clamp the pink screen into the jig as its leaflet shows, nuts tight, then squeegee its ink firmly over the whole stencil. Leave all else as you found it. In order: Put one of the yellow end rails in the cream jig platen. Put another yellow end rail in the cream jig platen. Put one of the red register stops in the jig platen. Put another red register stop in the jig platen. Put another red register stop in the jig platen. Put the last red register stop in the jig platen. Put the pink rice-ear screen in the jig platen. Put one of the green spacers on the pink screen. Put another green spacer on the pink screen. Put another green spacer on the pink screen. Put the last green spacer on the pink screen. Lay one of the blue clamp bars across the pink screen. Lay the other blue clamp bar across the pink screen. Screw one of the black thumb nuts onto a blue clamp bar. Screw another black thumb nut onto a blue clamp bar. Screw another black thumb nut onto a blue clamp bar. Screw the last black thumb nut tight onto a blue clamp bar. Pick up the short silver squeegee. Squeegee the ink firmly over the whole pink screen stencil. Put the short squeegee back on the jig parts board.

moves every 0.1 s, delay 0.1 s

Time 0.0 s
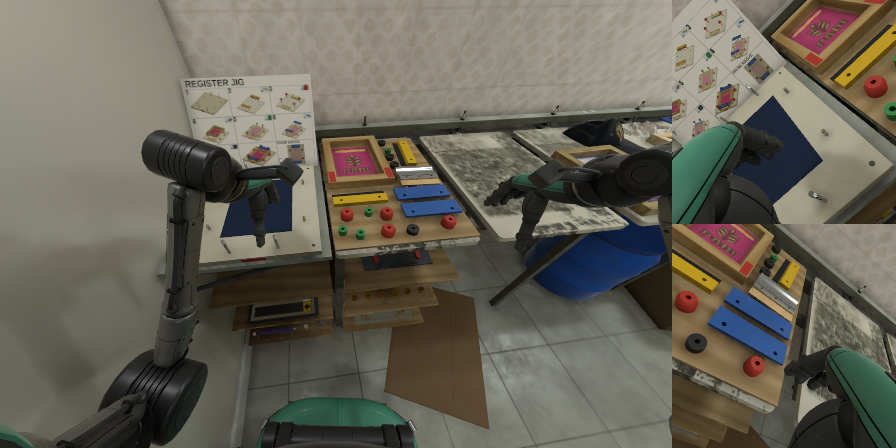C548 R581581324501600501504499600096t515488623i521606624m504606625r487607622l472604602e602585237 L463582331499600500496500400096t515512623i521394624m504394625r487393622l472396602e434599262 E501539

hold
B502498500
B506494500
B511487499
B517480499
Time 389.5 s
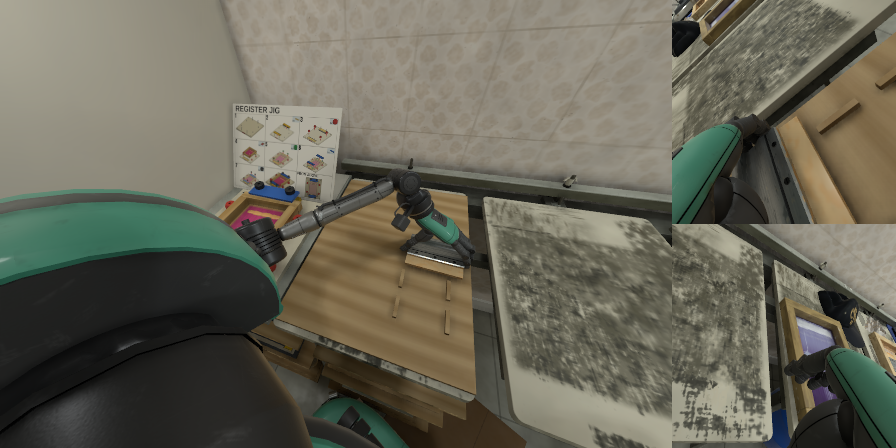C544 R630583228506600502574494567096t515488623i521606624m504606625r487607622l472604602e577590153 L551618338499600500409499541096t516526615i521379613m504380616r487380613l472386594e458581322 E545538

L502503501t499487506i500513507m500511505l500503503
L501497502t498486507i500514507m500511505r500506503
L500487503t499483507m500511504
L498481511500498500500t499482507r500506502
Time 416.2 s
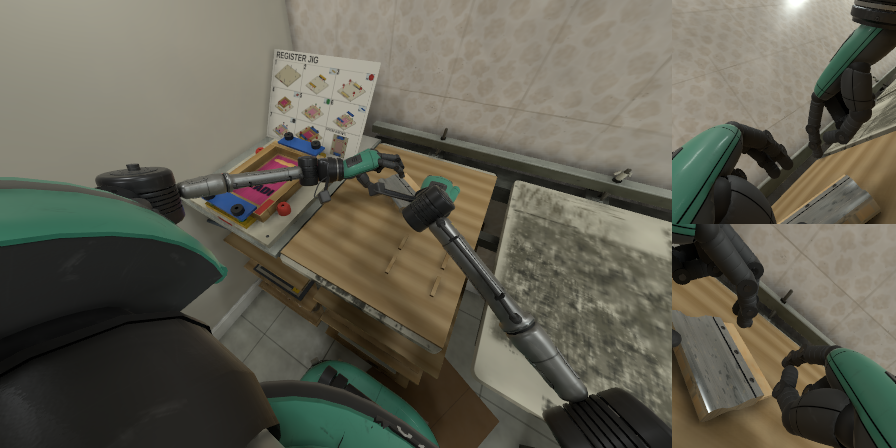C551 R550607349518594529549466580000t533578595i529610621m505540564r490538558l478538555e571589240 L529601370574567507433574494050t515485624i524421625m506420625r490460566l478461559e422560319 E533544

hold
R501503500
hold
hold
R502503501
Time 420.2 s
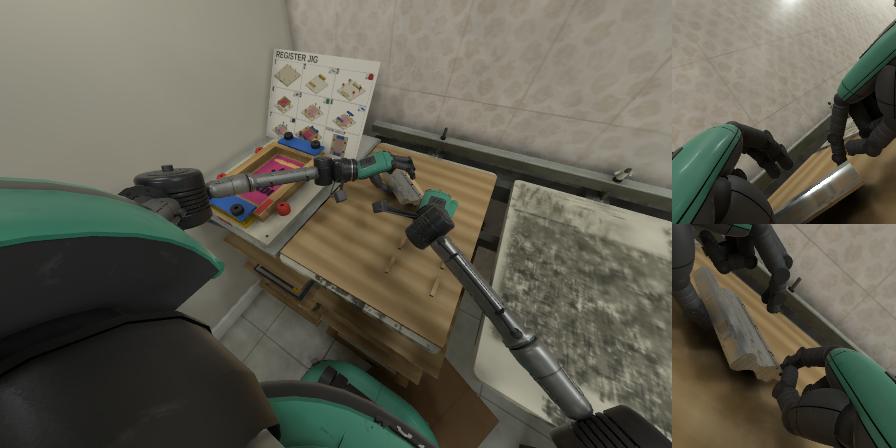C551 R552615347518594530548465581000t533578595i529597625m505540564r490538558l478538555e572591236 L538605374572569508431572493053t514488625i524421625m506420625r490460566l478461559e431563322 E533544

R506480484i499504499 L512485503498493506500t500496499
R504480481i500513497 L514487503498493507500t501497499
R502481480i500514496e502500497 L513489504499493506500t501498500
R500486482i501510497 L509493504499494504500
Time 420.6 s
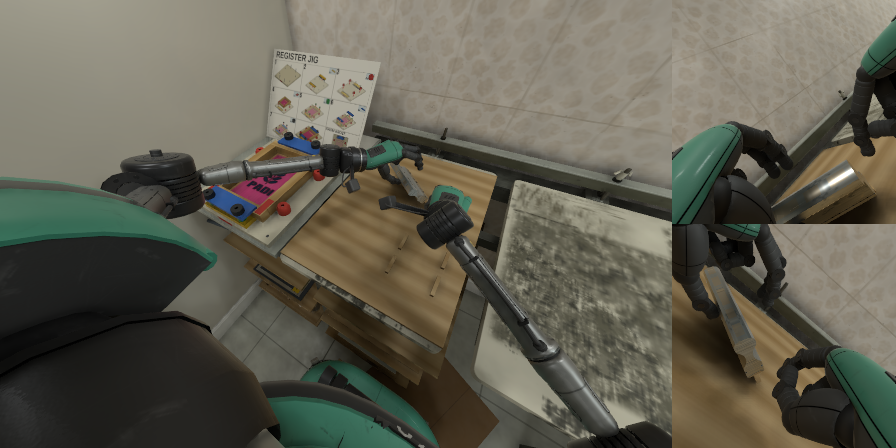C551 R554606341518594530548465581000t533578595i528599624m505540564r490538558l478538555e575592232 L542598375565575513427567485049t514485624i524421625m506420625r490460566l478461559e431556325 E533544

R499491486i500505499 L506497503499496503500
R500497492 L504500502499498502500t501500500
Ri500501500
hold
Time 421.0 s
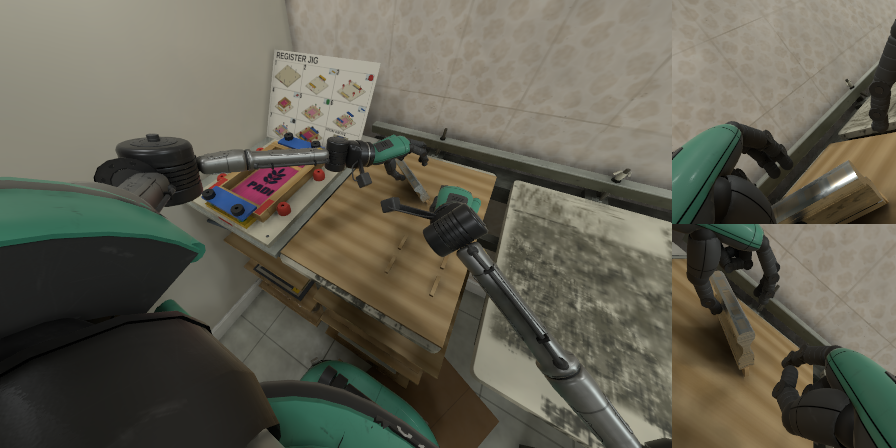C551 R553601335518594530548465581000t533578595i528610622m505540564r490538558l478538555e578593230 L544596376561577517425563480049t515485624i524421625m506420625r490460566l478461559e432552327 E533544

hold
hold
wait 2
L502502500t501500500
Lt501500500
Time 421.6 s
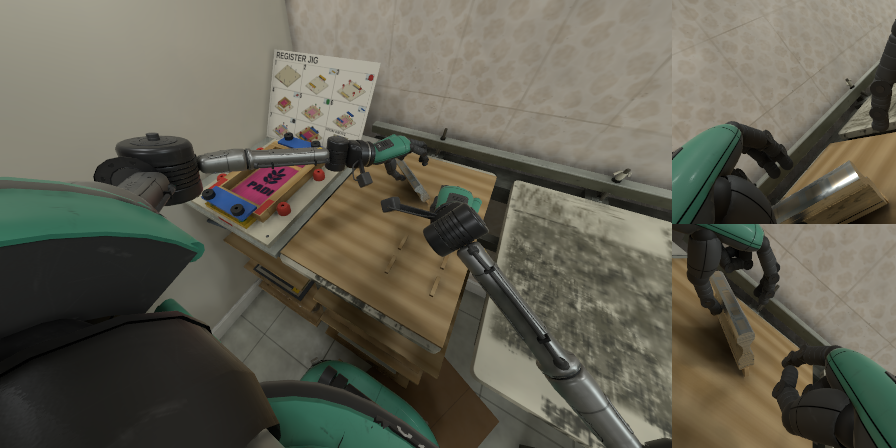C551 R553601335518594529548466581000t533578595i529610622m505540564r490538558l478538555e578592230 L544596376561578517425563480050t515485624i524421625m506420625r490460566l478461559e432552327 E533544

Lt500501500
Lt499500500
hold
hold
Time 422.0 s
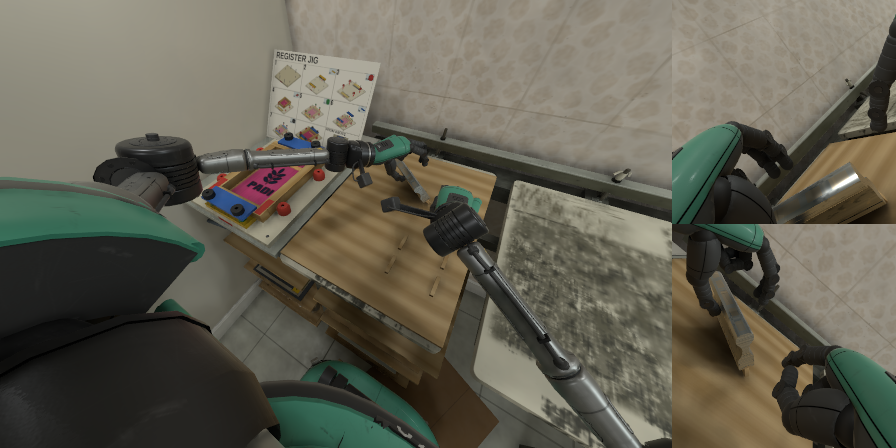C551 R553601335518594529548466581000t533578595i529610622m505540564r490538558l478538555e578592230 L544596375561578517425563480051t515487624i524421625m506420625r490460566l478461559e432552327 E533544

R501499496 L504504501499499501500i500504500m500504500
R501496492 L506506502499498501500i500505500
R501495490 L506507502499497501500i500505500m500504500
R501496490 L505507502i500505500m500504500
R501495489 L504506501i500504500m500504500
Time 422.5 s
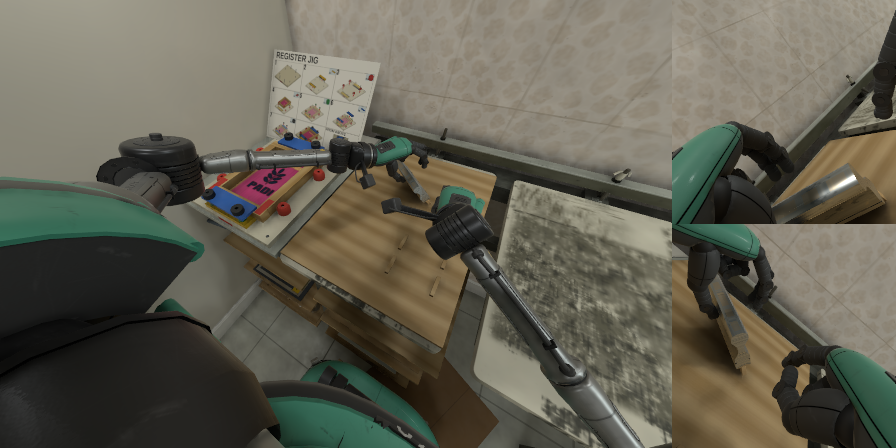C551 R553599332518594530548466581000t533578595i529610622m505540564r490538558l478538555e578593228 L545598376560578518425562478047t515487624i524425625m506424625r490460566l478461559e433552327 E533544

R501495489 L504505501500499501500i500504500m500504500
R501495490 L502505501i500504500m500504500
R501496491 L502504501i500504500m500504500
R502498494 L500505501i500504500m501504500
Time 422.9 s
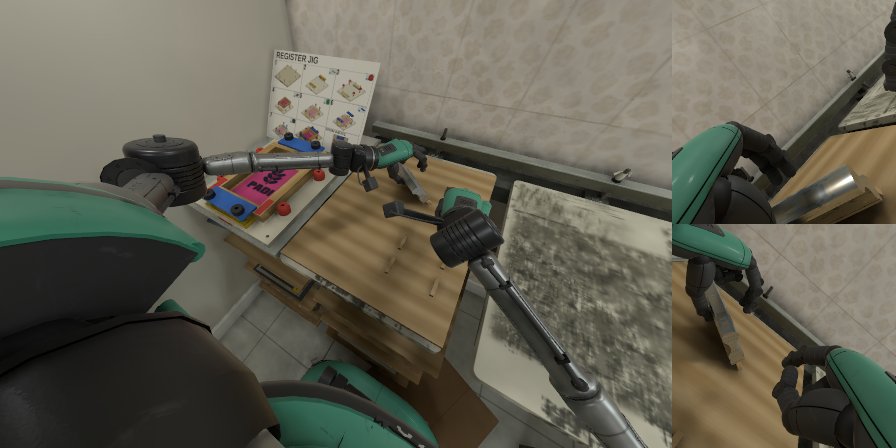C551 R552596328518594530548466581000t533578595i529610622m505540564r490538558l478538555e579593226 L546599376559579519425562477042t514486624i524430625m506429625r490460566l478461559e434553327 E533544

L500504500i500504500m501504500
L499504500i500504500m500504500
Li500504500m500504500
Li500504500m500504500
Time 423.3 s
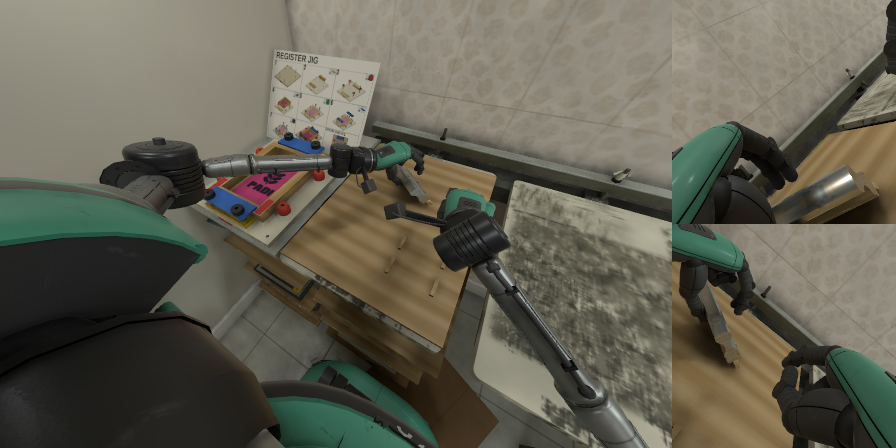C551 R552595326518594530548466581000t533578595i529610622m505540564r490538558l478538555e580594225 L545600375559579519425562477037t514486624i524435625m507434625r490460566l478461559e433554327 E533544

Li500505500m500504500
Li500505500m500504500
Li500505500m500504500
L503501502i500505500m500505500
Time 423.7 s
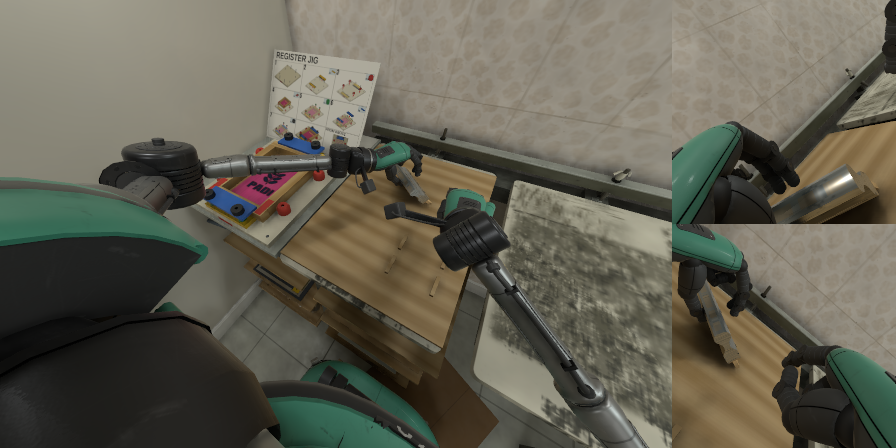C551 R552595326518594529548466581000t533578595i529610622m505540564r490538558l478538555e580594225 L545600375559579519425562477031t514486624i524441625m506439625r490460566l478461559e433554327 E533544

Li500505500m500505500
Li500505500m500505500
L503502501i500504500m500505500
Lt501492499i500502499m500501499
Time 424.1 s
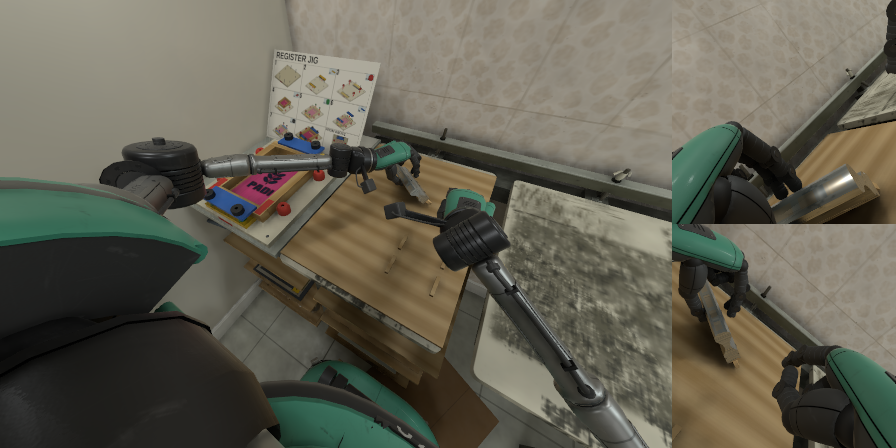C551 R552595326518594529548466581000t533578595i529610622m505540564r490538558l478538555e580594225 L545600376559579519425562477025t515486624i524447626m506445625r490460566l478461559e433554327 E533544

Lt501480497i498506497m499505497r500500498l501500499
Lt503468492i497511494m499510493r500500497l501500497
Lt503464488i496514493m499514492r500500497
Lt503472490i496514493r500500497l501500497
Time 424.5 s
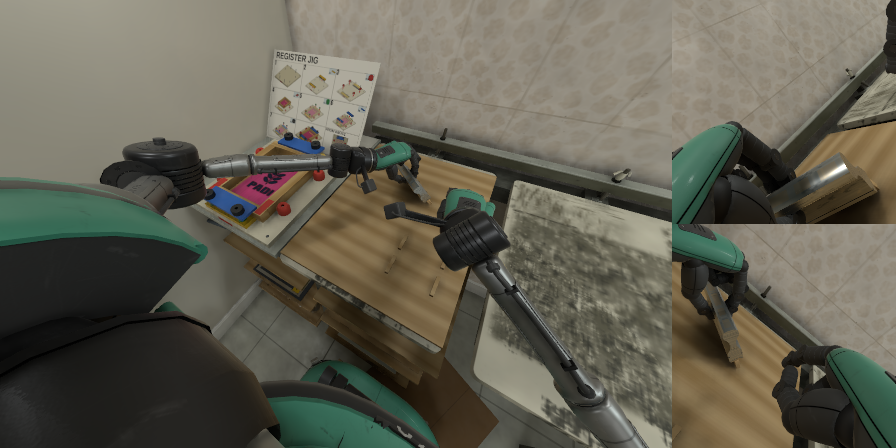C551 R552595326518594529548466581000t533578595i529610622m505540564r490538558l478538555e580594225 L545600376559579519425562477006t515472623i523452624m506450623r490460564l479461558e433554327 E533544

Lt503470488i494518492m498515492r500500497
Lm500516492r500500497l500500498
L502503501499500500500r500500497l500500498
L502503501l500500498
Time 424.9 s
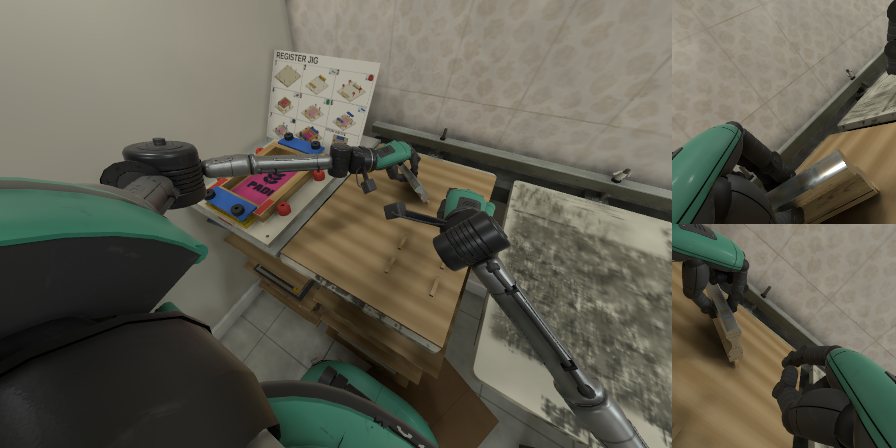C551 R552595326518594530548466581000t533578595i529610622m505540564r490538558l478538555e580594225 L545600376559579519425562477005t515471623i524452625m506451623r491460561l479461555e433554327 E533544

Li494518490r500499497l500499498
hold
hold
L501493501r499499499l500499499
L500484502499498501500
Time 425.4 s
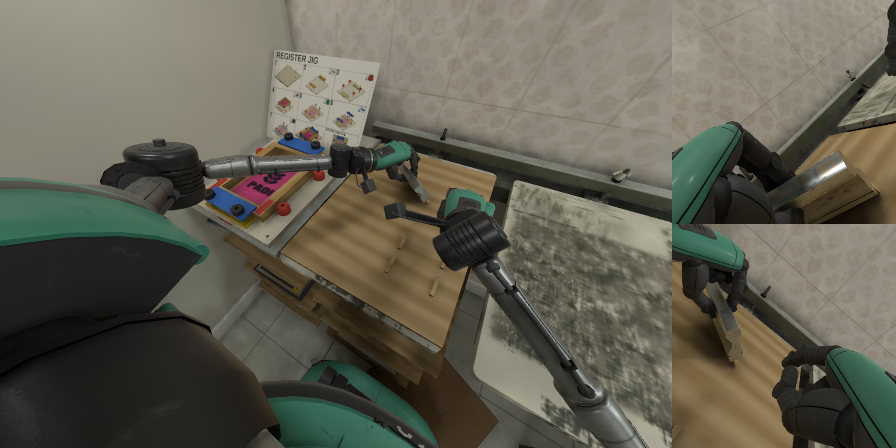C551 R552595326518594529548466581000t533578595i529610622m505540564r490538558l478538555e580594225 L545600376559578519425562477005t515472623i523453624m506452624r491459557l479459552e433554327 E533544

L494480503499492500500
L487485504500487500500m499514491r500498499l500499499
L482489503500484500500
L482490504500483500500
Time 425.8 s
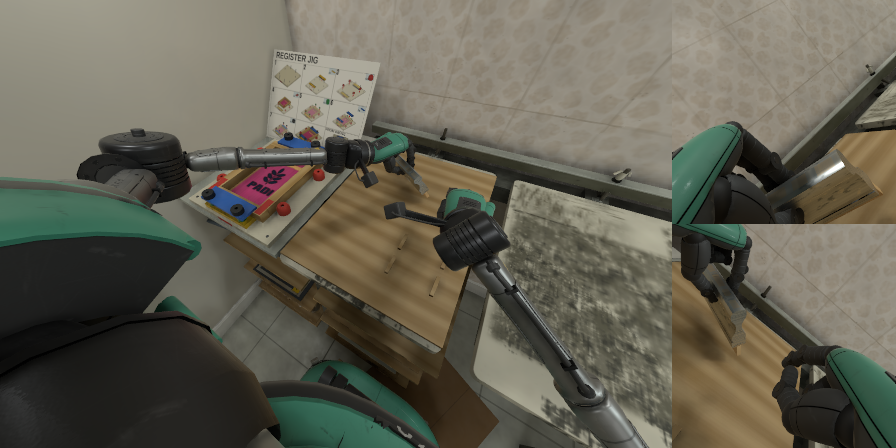C551 R552595326518594529548466581000t533578595i529610622m505540564r490538558l478538555e580594225 L541593377556579526428562468005t515472623i523453624m506452624r490458556l478458551e429549326 E533544

L483493504499483500500e468495483
L483494505500483500500e471492485
L484494505500484500500e474492486
L486496503500486501500
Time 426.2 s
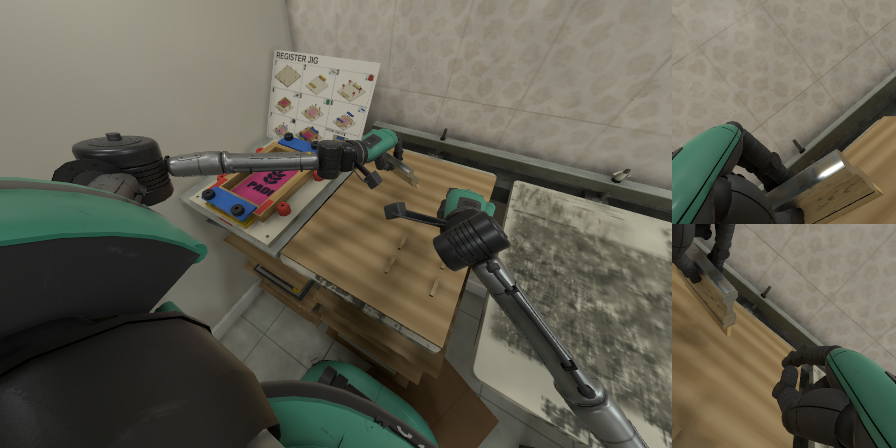C551 R552595326518594529548466581000t533578595i529610622m505540564r490538558l478538555e580593225 L532590378549578539438562452005t515472623i523453624m506452624r490457556l478458551e422549323 E533544

L492497503500491501500
L498499502500496500500
hold
hold
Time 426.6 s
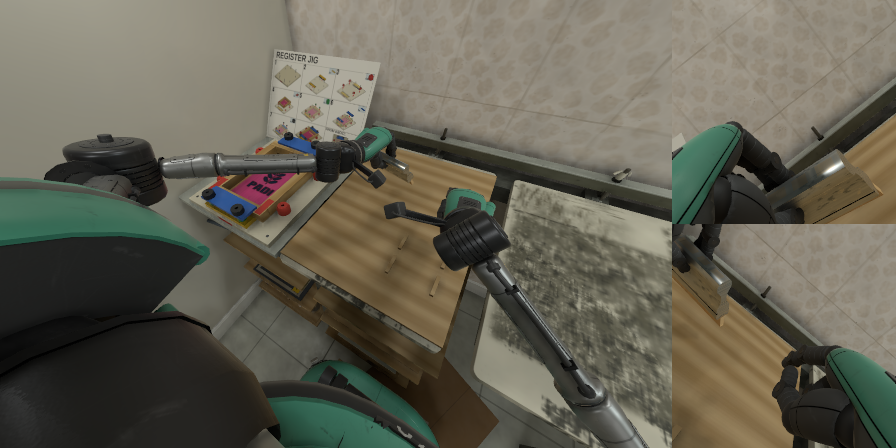C551 R552595326518594530548466581000t533578595i529610622m505540564r490538558l478538555e580594225 L529589379544579544444562445005t515472623i523453624m506452624r490457556l478458551e420549322 E533544

hold
hold
hold
L502500502
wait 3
Le482497489
Lt505469488i494519490e482503487
Le481510484
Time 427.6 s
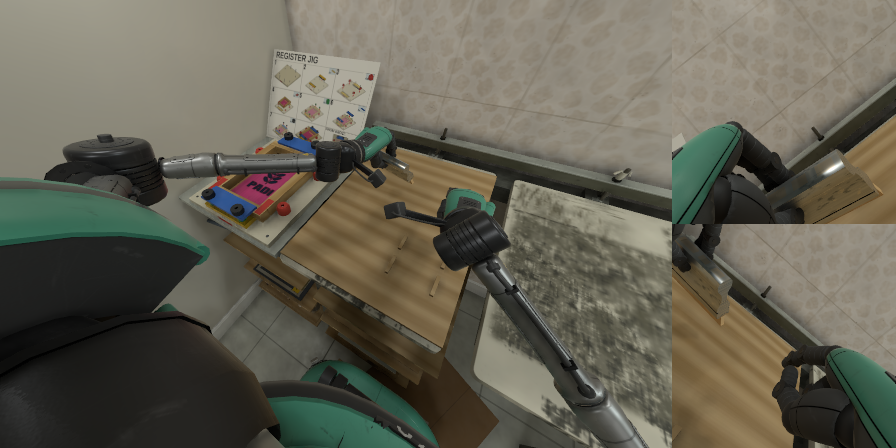C551 R552595326518594529548466581000t533578595i529610622m505540564r490538558l478538555e580594225 L529588379544579543444562445005t515472623i523453624m506452624r490457556l478458551e420549322 E533544

L502500502e481512483
Le482513483
L501500503e483512483
Le484513482
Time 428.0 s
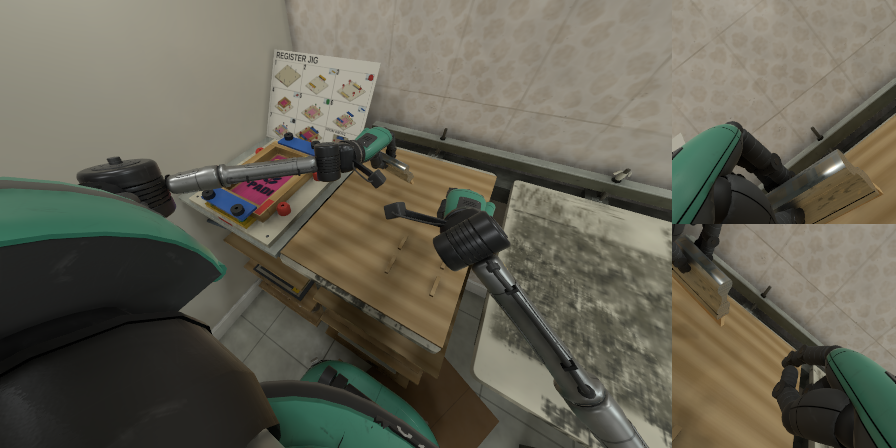C551 R552595326518594529548466581000t533578595i529610622m505540564r490538558l478538555e580594225 L529589379544579543443562445005t515472623i523453625m506452624r490457556l478458551e419557319 E533544

Le485514482
L501501503e486516481
Le488518480
Le490519478
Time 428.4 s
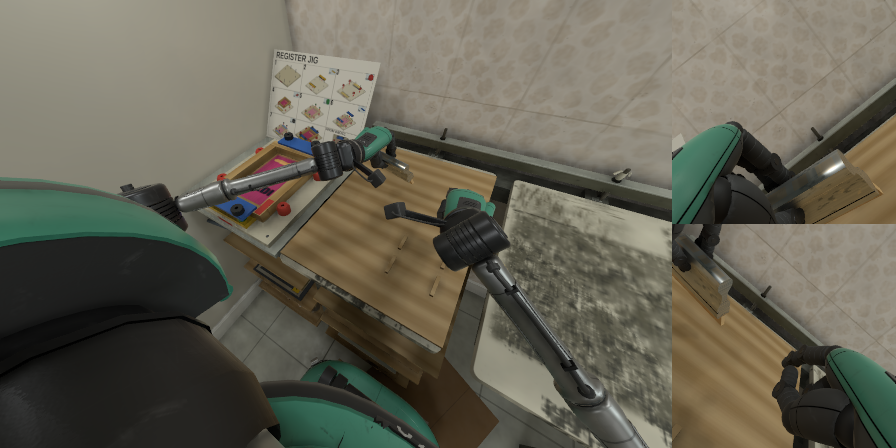C551 R552595326518594529548466581000t533578595i529610622m505540564r490538558l478538555e580594225 L529589379544579543443562445005t515472623i523453625m506452624r490457556l478458551e420567315 E533544

Le492521477
Le494523476
L501502502e497525474
L501501502e501525472
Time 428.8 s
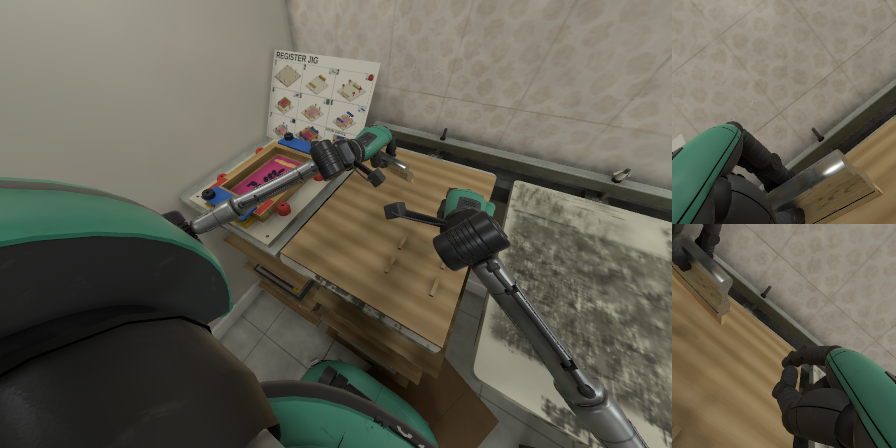C551 R552595326518594529548466581000t533578595i529610622m505540564r490538558l478538555e580594225 L529588379544579543443562445005t515472623i523453625m506452624r490457556l478458551e424579308 E533544

Le505525471
L500502502e509526470
Le507521473
hold
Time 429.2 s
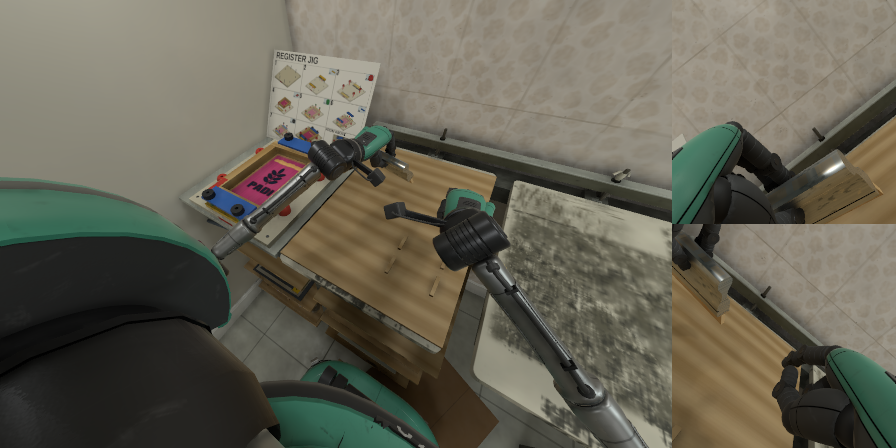C551 R552595326518594529548466581000t533578595i529610622m505540564r490538558l478538555e580594225 L529588379544579543444562445005t515472623i523453625m506452624r490457556l478458551e433591299 E533544

hold
hold
L495491504499499501500i493520489
L486480508498498502500
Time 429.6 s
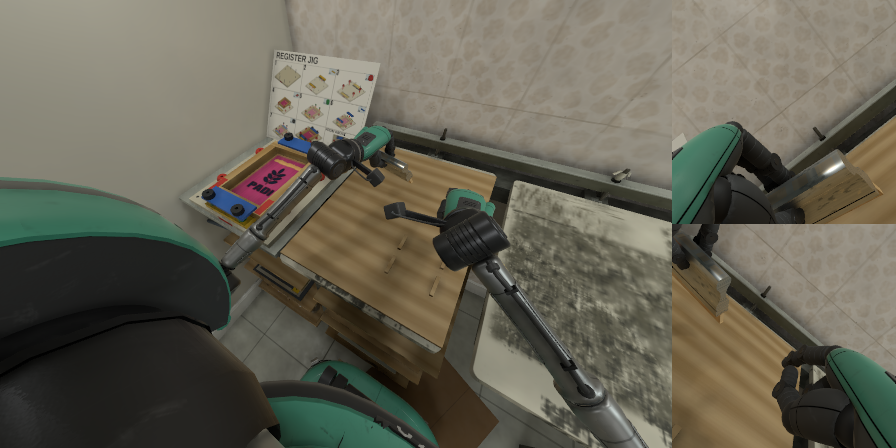C551 R552595326518594529548466581000t533578595i529610622m505540564r490538558l478538555e580594225 L529589380544579543444562445005t515472623i523453625m506452624r490457556l478458551e437594296 E533544

L477471513497498503500
L470472517496497504500
L458480523494496506500e462475508
L448492527493495507500e459475502
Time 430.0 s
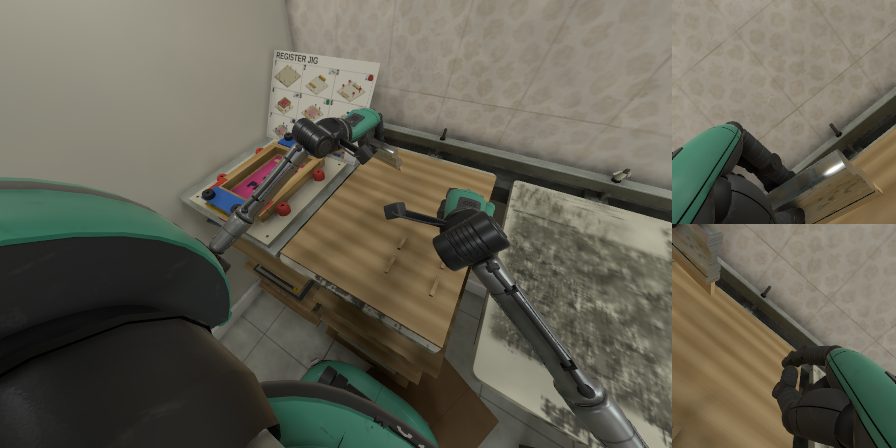C551 R552595326518594530548466581000t533578595i529610622m505540564r490538558l478538555e580594225 L520578384539582542443558441005t515472623i523453625m506452624r490457556l478458551e432588303 E533544

L442498531492495508500e459474499
L442500531492495508500
L442500531491494507500
L442501531491494507500
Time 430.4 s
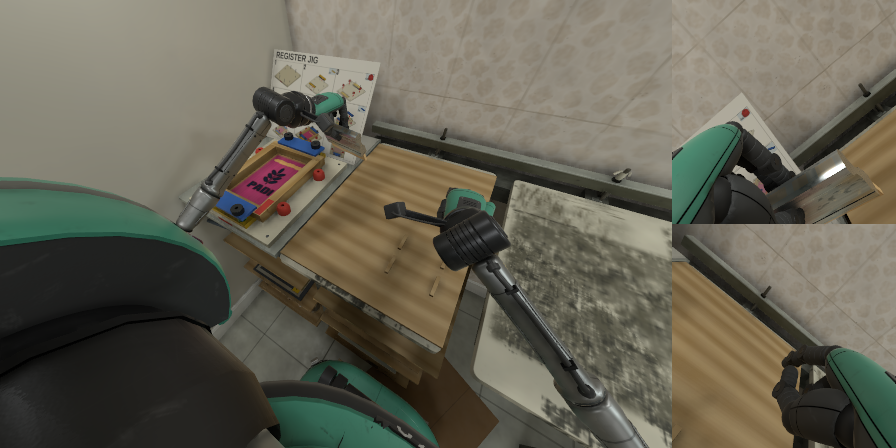C551 R552595326518594530548466581000t533578595i529610622m505540564r490538558l478538555e580594225 L496576396528589536442545432005t515472623i523453625m506452624r490457556l478458551e421578307 E533544

L442500532491494507500
L442501531492494507500
L445505530492494507500
L450510527492495506500
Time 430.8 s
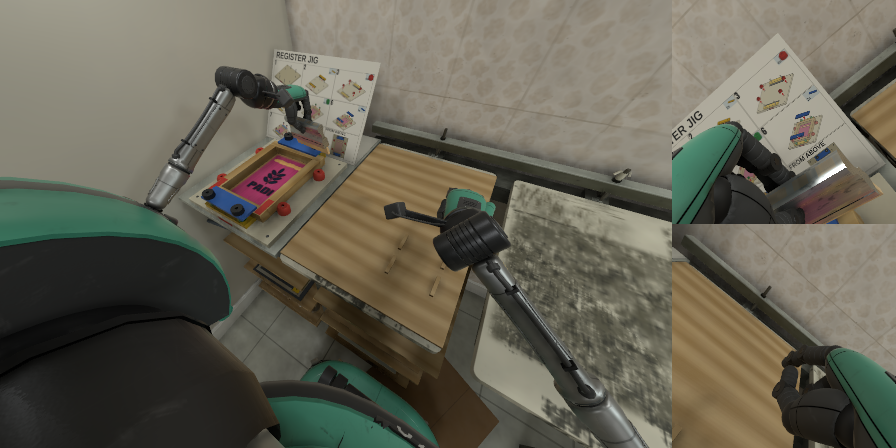C551 R552595326518594529548466581000t533578595i529610622m505540564r490538558l478538555e580594225 L471576408516595527445531423005t515472623i523453625m506452624r490457556l478458551e415568310 E533544

L467520520494497505500
L483529511497498503500
L496531505t505469488i493521488m498515490
L500527502
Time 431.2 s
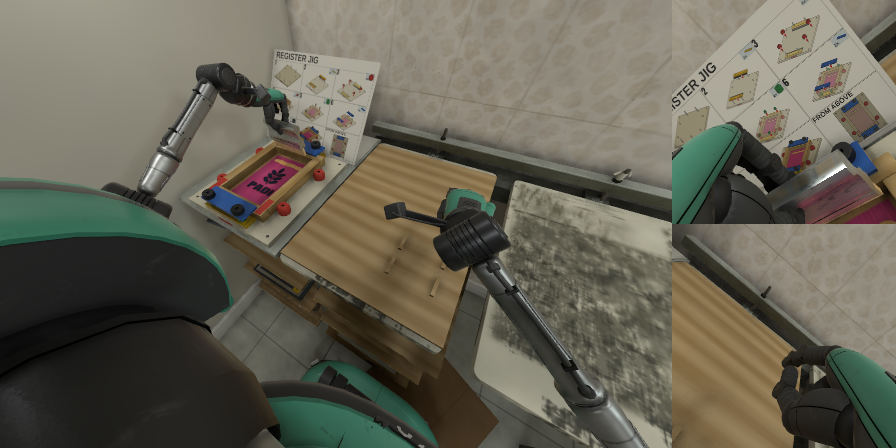C551 R552595326518594529548466581000t533578595i529610622m505540564r490538558l478538555e580594225 L455583416509598519447521418005t515472623i523453625m506452624r490457556l478458551e415565312 E533544

L502516501
hold
hold
L503501501m498514491
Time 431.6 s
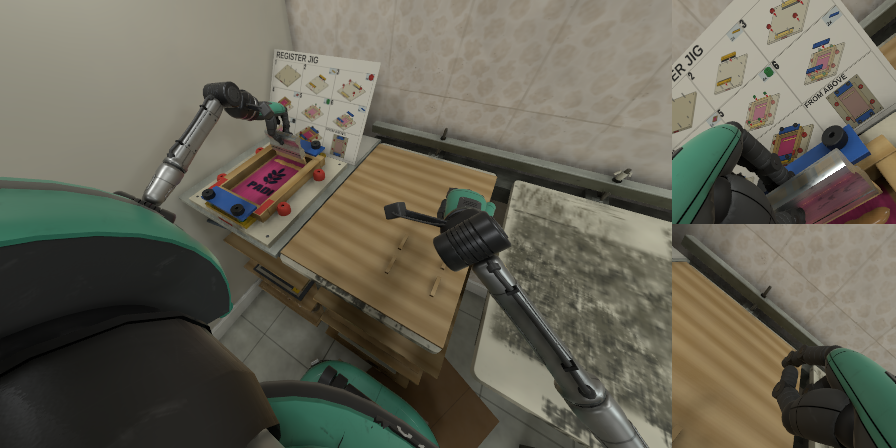C551 R552595326518594529548466581000t533578595i529610622m505540564r490538558l478538555e580594225 L454590416509598520447521418005t516472623i523453624m507452623r490457556l478458551e416567311 E533544

hold
hold
L503502501
hold
L503501501
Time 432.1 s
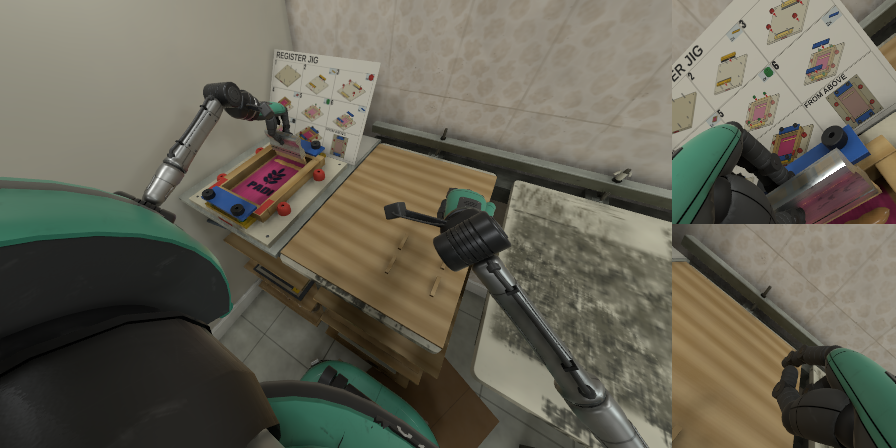C551 R552595326518594529548466581000t533578595i529610622m505540564r490538558l478538555e580594225 L454590416509598520447521418005t516472623i523453625m506452624r490457556l478458551e416567311 E533544

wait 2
L503501501
L503505502
L502511505500499501500
L502516507501498502500
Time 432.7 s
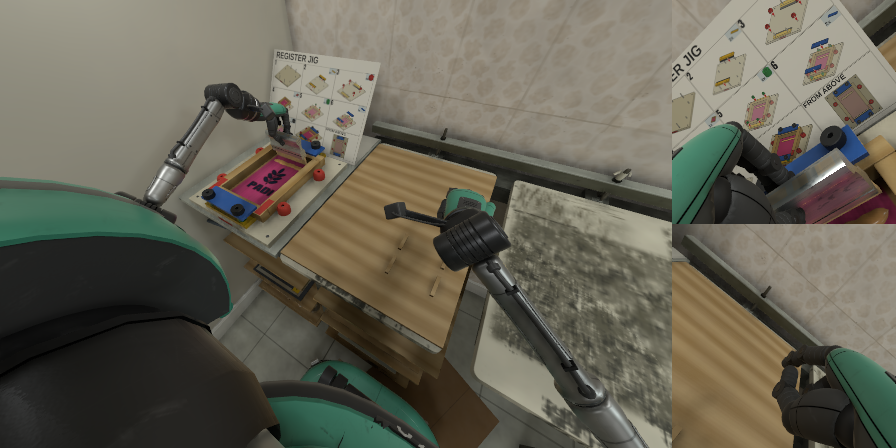C551 R552595326518594529548466581000t533578595i529610622m505540564r490538558l478538555e580594225 L455591416508598520447521418005t516472623i523453625m506452624r490457556l478458551e416568311 E533544

L502518506
L502518504
L501519502
L502519502499500501500
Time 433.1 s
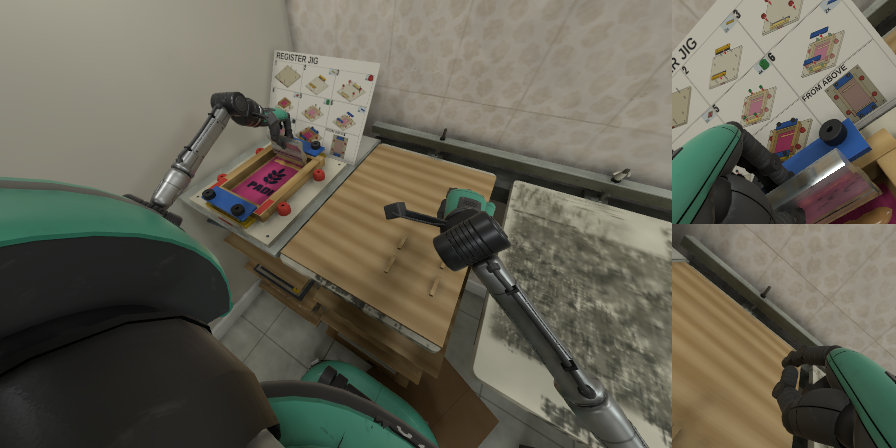C551 R552595326518594530548465581000t533578595i529610622m505540564r490538558l478538555e580594226 L454594418507597522448523417004t516473623i523454624m506453623r490457556l478458551e417569312 E533544

L502517502t503467487i495515492m499513492
L503515503
hold
L501515500
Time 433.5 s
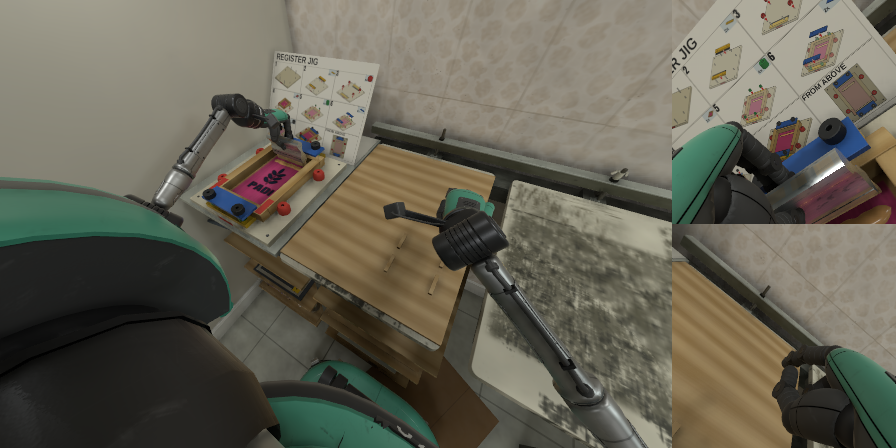C550 R552595327517594530548466581000t533578595i529610622m505540564r490538558l478538555e579594227 L454595419506597523449523417004t515472623i523454624m505453623r490457556l478458551e417570312 E533544

L498515495
L496514492
L495513490
L495512489
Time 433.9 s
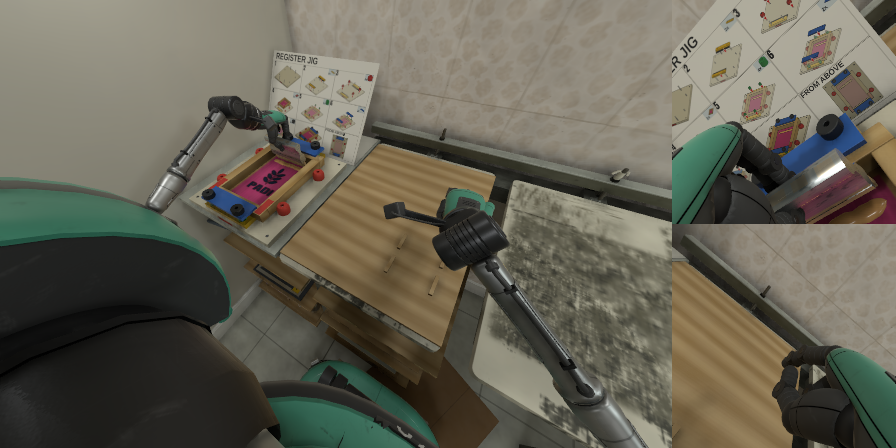C551 R552595326517594530548466581000t533578595i529610622m505540564r490538558l478538555e579594226 L453595416507597523449523417005t516472623i524453624m505452623r490457556l478458551e415570310 E533544

L494511488
L494512488
L494512488
L494512488
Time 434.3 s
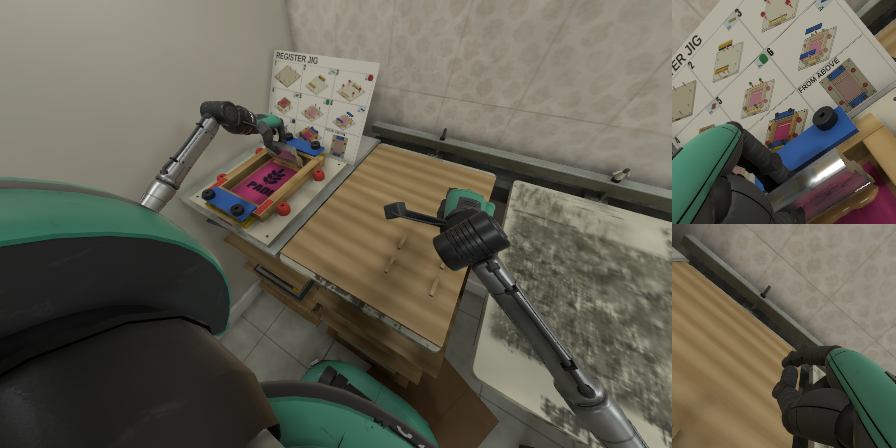C551 R552595326518594530548466581000t533578595i529610622m505540564r490538558l478538555e579594226 L450595412507597524449524418005t516472623i524453625m505452623r490457556l478458551e411571305 E533544

L494512489
L494512489
L494513489
L494513488
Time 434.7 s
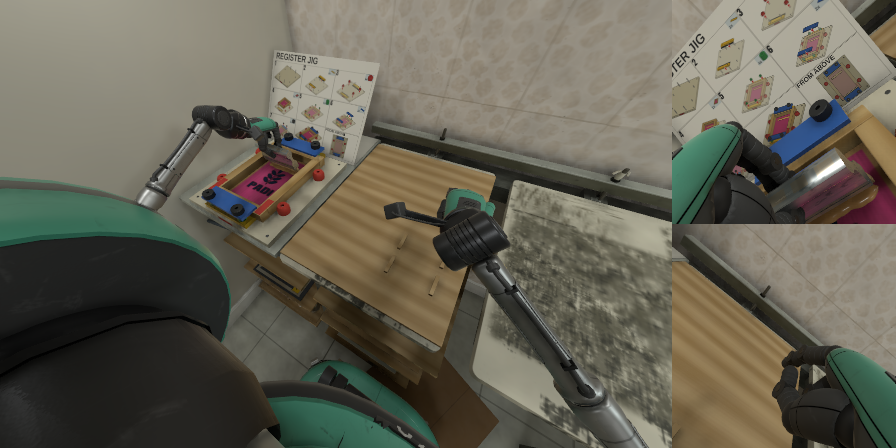C551 R552595326517594530548466581000t533578595i529610622m505540564r490538558l478538555e579594226 L447595408508597524449525418005t516472623i524452625m505452623r490457556l478458551e408571301 E533544

L494513488
L494513488
L494513488t503469488i493518491
L494513488
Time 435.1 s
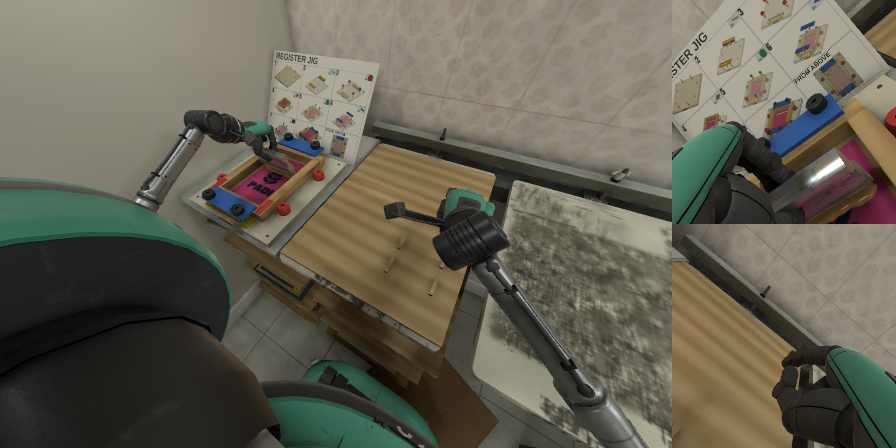C551 R552595326517594530548466581000t533578595i529610622m505540564r490538558l478538555e579594226 L444596403508597525449525418005t516472623i524452625m506452623r490457556l478458551e405573297 E533544

L494512488
L494513488
L494513488
L493513488
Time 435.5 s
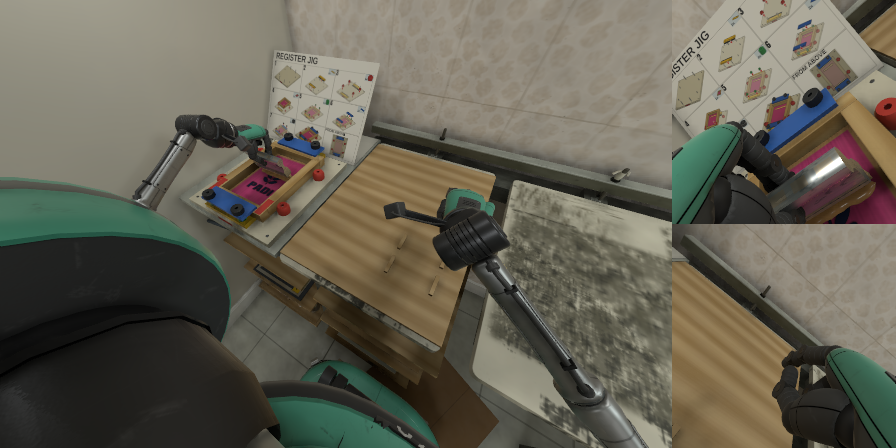C551 R552595326517594530548466581000t533578595i529610622m505540564r490538558l478538555e579594226 L441596399508597525449525418005t516472623i524452625m506452623r490457556l478458551e404575292 E533544

L493513488
L493513488
L494512488
L494513488
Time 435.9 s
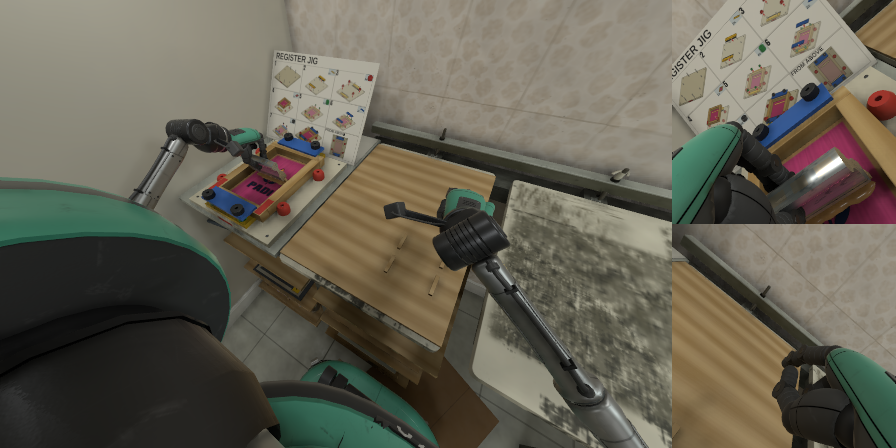C551 R552595326517594530548466581000t533578595i529610622m505540564r490538558l478538555e579594226 L438596395508597525449525418005t516472623i524452625m506452623r490457556l478458551e403576288 E533544

L494513488
L493513488
L494513487
L494512487
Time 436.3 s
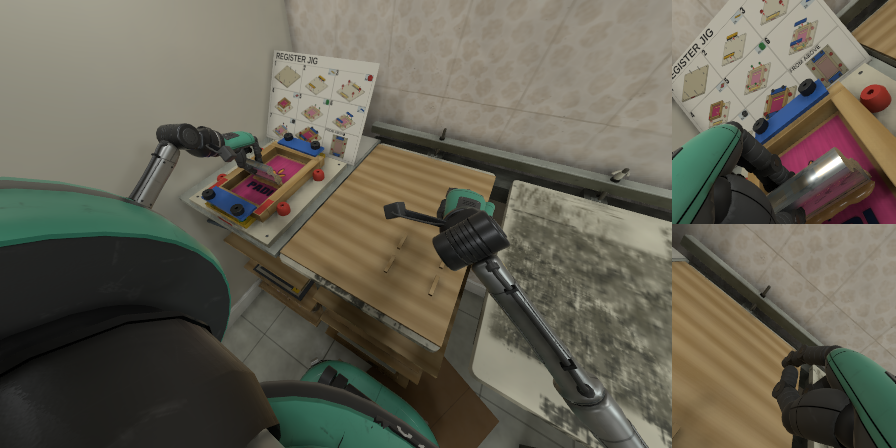C551 R552595326517594530548466581000t533578595i529610622m505540564r490538558l478538555e579594226 L435596390508597525449525418005t516472623i524452625m506452623r490457556l478458551e402578284 E533544

L494512488t502469488i493520490
L493513488
L493512488
L493512488
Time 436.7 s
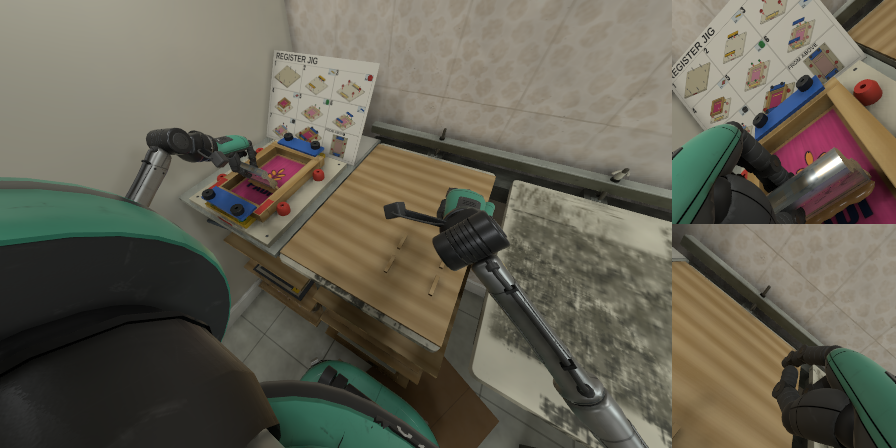C551 R552595326517594530548466581000t533578595i529610622m505540564r490538558l478538555e579594226 L433596386508597525449525418006t516472623i523452625m505452623r490457556l478458551e401580279 E533544

L493512488
L494512488
L494512488
L493512488
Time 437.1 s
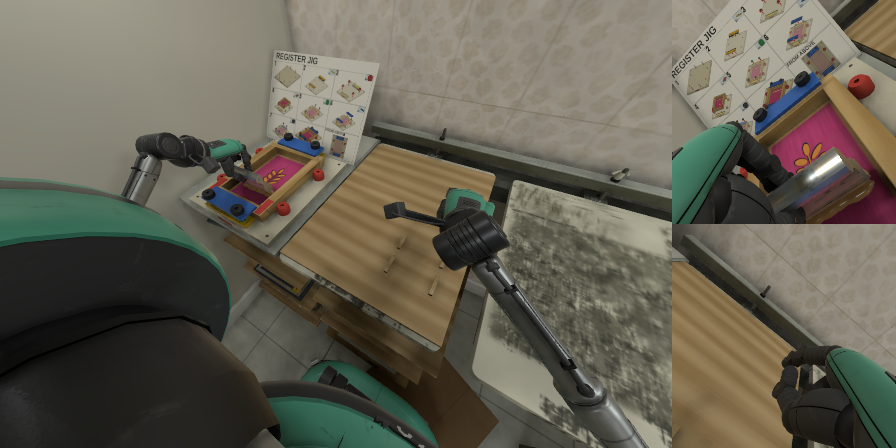C551 R552595326517594530548466581000t533578595i529610622m505540564r490538558l478538555e579594226 L430596382508597525449525418006t516472623i523452625m505452623r490457556l478458551e401581275 E533544

L493512487
L493512487
L493512488
L495512490
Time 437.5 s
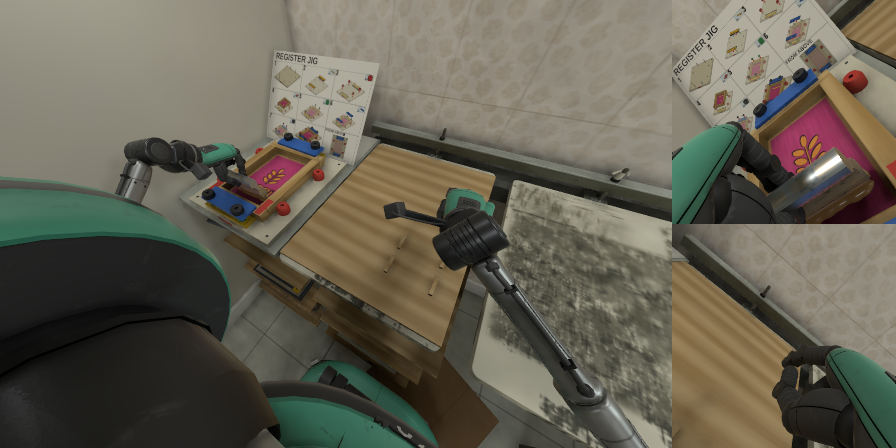C551 R552595326517594530548466581000t533578595i529610622m505540564r490538558l478538555e579594226 L427596377508597525449525418006t516472623i523452625m505452623r490457556l478458551e401582270 E533544

hold
hold
hold
L501509500
L502506502
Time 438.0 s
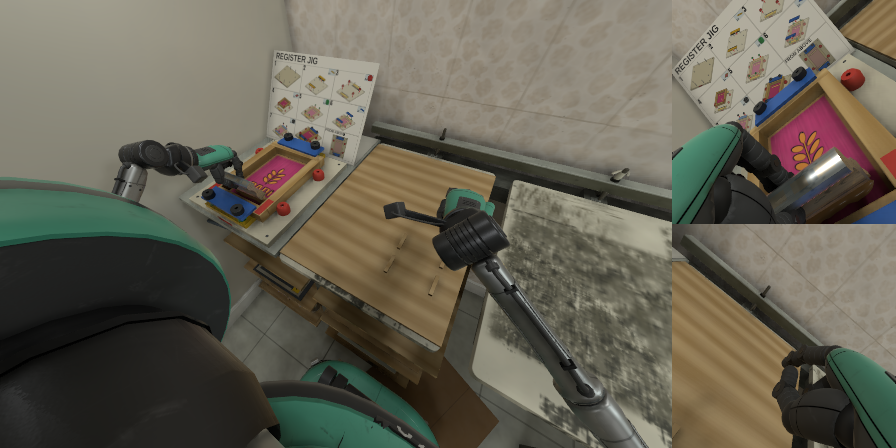C551 R552595326517594530548466581000t533578595i529610622m505540564r490538558l478538555e579594226 L426596376508597525449525418006t516472623i523452625m505452623r490457556l478458551e401582268 E533544

L503502503496500502500t501469488
L504499504
L504494503
L503491502
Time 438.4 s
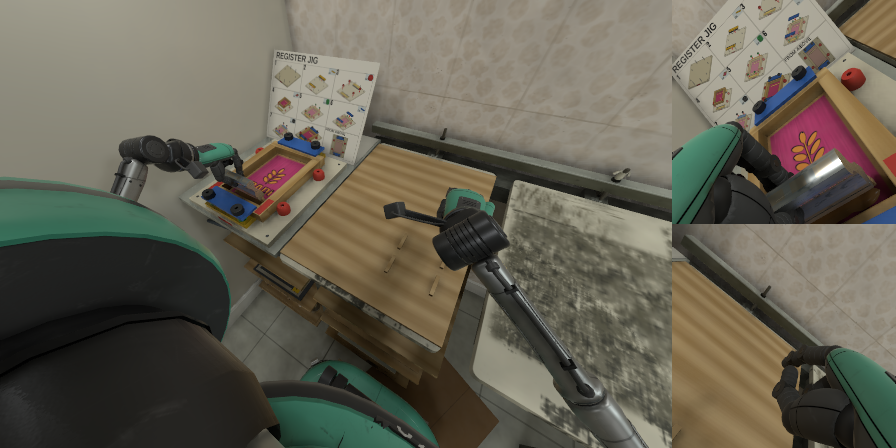C551 R552595326518594529548466581000t533578595i529610622m505540564r490538558l478538555e579594226 L426595376507597523448523417005t515472623i523453625m505452623r490457556l478458551e401581270 E533544

L503492501
hold
hold
hold
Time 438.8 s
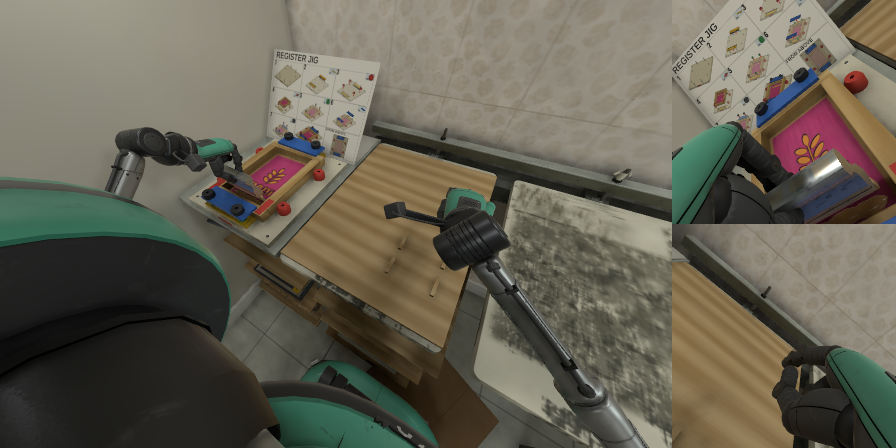C551 R552595326518594529548466581000t533578595i529610622m505540564r490538558l478538555e580594225 L427593376506597521448522417005t514472623i523453625m505452623r490457556l478458551e400580271 E533544

L503496501497499503500
L504493502495498506500
L504494502492498507500
L504498502490499507500
